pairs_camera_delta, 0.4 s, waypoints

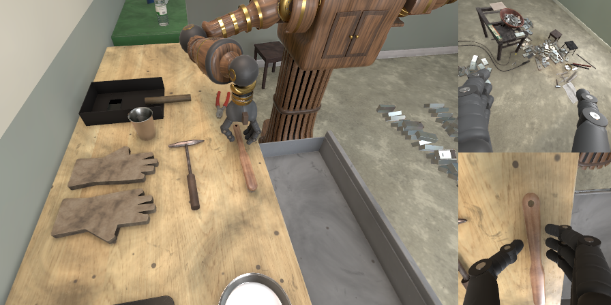R 35 -52 767, -1 66 75, 98 -13 12, 33, tips 0 -27 144, 23 24 146, 0 24 146, -23 25 146. L 1124 -409 583, 63 75 19, -47 56 -69, 126, tips 0 76 145, 23 -74 147, 0 -74 147, -23 -74 147. Camera 745, 1 -65 -76

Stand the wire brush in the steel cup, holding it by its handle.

R: position x=+1 y=+3 z=+3 rotation rx=+0.0 ry=+0.3 rz=+0.4 grip=-7 thumb thumb_x=+0 thumb_y=+7 thumb_z=-1 index index_x=+0 index_y=-5 index_z=+0 middle middle_x=+0 middle_y=-4 middle_z=+0 ring ring_x=+0 ring_y=-4 ring_z=+0 | L: position x=+0 y=+0 z=+0
